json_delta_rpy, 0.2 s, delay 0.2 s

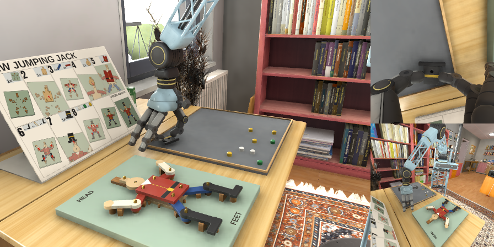R 743 -321 26, 3 1 -100, 90 44 3, 29, tips 0 -29 158, 30 120 161, 0 24 160, -30 118 162. Base. Camera 931 579 421, -25 -90 -35, -96 28 -1

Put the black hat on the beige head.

{"arm": {"position": {"x": 18.5, "y": 25.6, "z": 24.8}, "rotation": {"roll": -0.2, "pitch": 0.3, "yaw": 2.5}, "grip": 0.17, "index": {"index_x": 0.0, "index_y": 2.6, "index_z": -2.5}}}
